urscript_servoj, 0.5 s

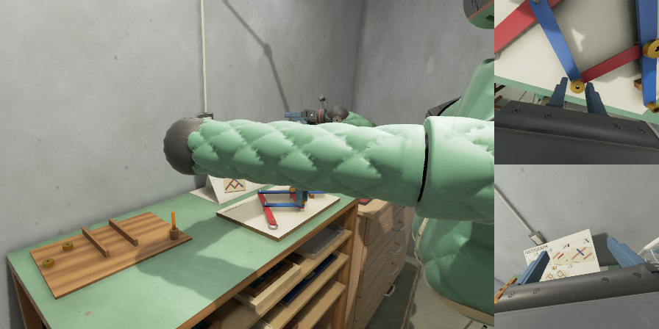R joints -28 57 47 127 49 -34 -146, 623 -668 1182, 100 -3 -7, -5 -97 -23, 110. L joints 89 -2 -99 107 -94 82 96, 485 -298 938, 0 0 -100, -25 -97 0, 34. Torso joints 686. Camera 308 676 1345, 35 -89 -28, -93 -37 0
servoj([-0.4852, 0.9874, 0.8187, 2.2121, 0.8534, -0.5982, -2.5420]) # right
rq_move(0) # right
servoj([1.5537, -0.0334, -1.7198, 1.8757, -1.6414, 1.4282, 1.6676]) # left
rq_move(176) # left
set_torso([0.686])

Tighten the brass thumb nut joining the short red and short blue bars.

servoj([-0.4864, 0.9837, 0.8149, 2.2116, 0.8503, -0.5937, -2.5439]) # right
servoj([1.5482, -0.0351, -1.7224, 1.8734, -1.6435, 1.4289, 1.7940]) # left
rq_move(245) # left
set_torso([0.690])
